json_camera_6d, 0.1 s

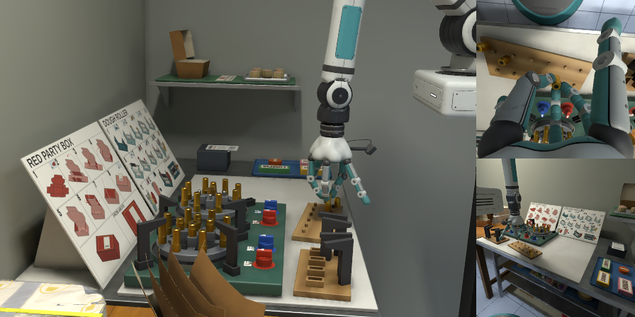R 226 88 1421, -3 97 24, -83 11 -55, 13, tips 0 -14 147, 99 -32 141, 8 13 148, -8 11 147, -99 -32 140. Base. Camera 525, 2 -97 -24
{"arm": {"position": [0.226, 0.088, 1.421], "rotation": [0.563, 0.211, -0.799, -0.826, 0.114, -0.552], "gripper": 0.013, "thumb": [0.000, -0.014, 0.147], "index": [0.099, -0.032, 0.141], "middle": [0.008, 0.013, 0.148], "ring": [-0.008, 0.011, 0.147], "little": [-0.099, -0.032, 0.140]}, "base": [0.000, 0.000, 0.000]}

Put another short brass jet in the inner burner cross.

{"arm": {"position": [0.178, 0.070, 1.414], "rotation": [0.571, 0.208, -0.794, -0.821, 0.116, -0.560], "gripper": 0.000, "thumb": [0.000, -0.003, 0.142], "index": [0.100, -0.032, 0.139], "middle": [0.002, 0.002, 0.142], "ring": [-0.003, 0.004, 0.142], "little": [-0.093, -0.031, 0.143]}, "base": [0.000, 0.000, 0.000]}
